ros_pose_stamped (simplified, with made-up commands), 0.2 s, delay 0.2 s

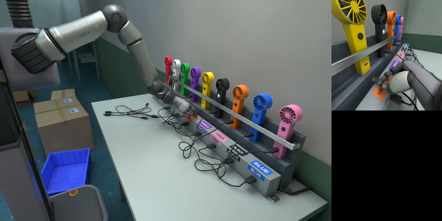R 604 -314 882, 73 1 -68, 1 -100 0, 0, tips 15 31 103, 15 45 105, 5 38 53, -8 35 47. Base. Camera 107 -941 1269, 45 78 -43, 87 -49 1
pose: {position: {x: 0.6045, y: -0.3141, z: 0.8820}, orientation: {x: -0.917, y: -0.006, z: -0.398, w: 0.000}}
gripper: {position: 0.0000}
thumb: {thumb_x: 0.0152, thumb_y: 0.0306, thumb_z: 0.1035}
index: {index_x: 0.0151, index_y: 0.0453, index_z: 0.1051}
middle: {middle_x: 0.0052, middle_y: 0.0382, middle_z: 0.0528}
ring: {ring_x: -0.0084, ring_y: 0.0355, ring_z: 0.0474}
base: {forward: 0.0000, left: 0.0000, turn_left: 0.000}

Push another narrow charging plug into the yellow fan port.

pose: {position: {x: 0.6050, y: -0.3104, z: 0.8919}, orientation: {x: -0.918, y: -0.006, z: -0.398, w: 0.002}}
gripper: {position: 0.0037}
thumb: {thumb_x: 0.0161, thumb_y: 0.0277, thumb_z: 0.1035}
index: {index_x: 0.0144, index_y: 0.0495, index_z: 0.1051}
middle: {middle_x: 0.0052, middle_y: 0.0377, middle_z: 0.0531}
ring: {ring_x: -0.0083, ring_y: 0.0351, ring_z: 0.0474}
base: {forward: 0.0000, left: -0.0002, turn_left: 0.000}
